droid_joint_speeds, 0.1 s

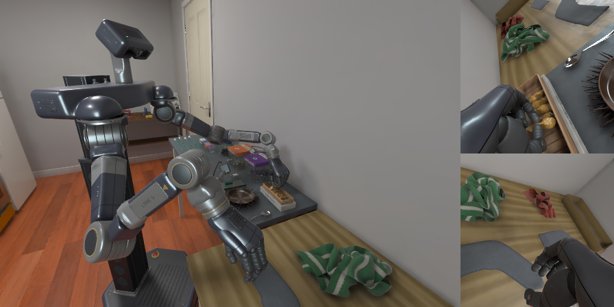R joints 58 52 -38 94 32 -96 10, 518 -432 170, -1 -1 -100, 96 -30 -1, 28, tips 15 26 124, 21 68 125, 4 69 125, -12 69 121, -28 71 110. L joints 24 62 -61 53 75 -65 -42, 636 105 43, 0 0 -100, -52 85 0, 0, tips 17 -37 106, 19 -50 108, 7 -44 69, -10 -41 61, -22 -40 55. Torso joints 566. Base. Camera 531 -767 559, -12 92 -37, 99 13 1

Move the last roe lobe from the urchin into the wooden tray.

[0.00, 0.00, 0.00, 0.00, 0.00, 0.00, 0.00, 0.71, 0.000, 0.000, 0.000, 0.000, 0.000, 0.000, 0.000, 0.000, 0.000, 0.000, 0.000, 0.000, 0.000, 0.000, 0.000, -0.02, -0.10, 0.00, -0.06, -0.03, 0.09, -0.09, 1.00, 0.000, 0.000, 0.000, 0.000, 0.000, 0.000, 0.000, 0.000, 0.000, 0.000, 0.000, 0.000, 0.000, 0.000, 0.000, 0.000, 0.000, 0.000, 0.00]
